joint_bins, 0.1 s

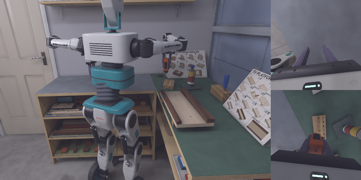R joints 89 29 -82 67 -93 98 39, 575 -206 183, -1 0 -100, -2 -100 0, 42. L joints 62 97 -75 127 85 -78 -42, 296 418 102, 0 0 -100, 96 29 0, 60. Torso joints 385. Base. Camera -867 -658 542, 82 44 -36, 47 -88 -2

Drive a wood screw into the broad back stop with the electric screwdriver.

130 127 128 126 129 130 127 63 128 127 128 128 128 128 128 120 128 128 128 128
